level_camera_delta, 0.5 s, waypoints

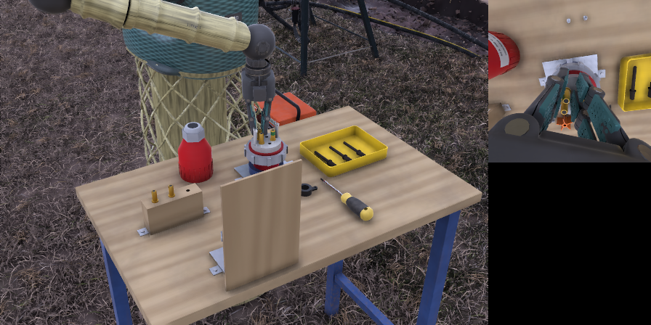R 23 779 1380, 1 100 0, 100 -1 7, 16. Base. Camera 913, -1 54 84, 100 2 0

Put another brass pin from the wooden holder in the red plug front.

R500482500500500500504 B500500500
